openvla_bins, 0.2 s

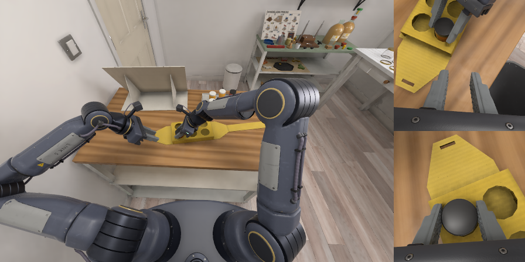R -95 8 725, -60 40 69, 18 -77 61, 42. L -181 21 596, 51 29 81, 47 70 -54, 28. Base. Head 0 52. Camera 629, 0 -61 -79

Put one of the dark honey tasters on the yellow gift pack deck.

128 128 128 128 128 128 128 128 128 128 128 128 128 64 128 128 128 128 128
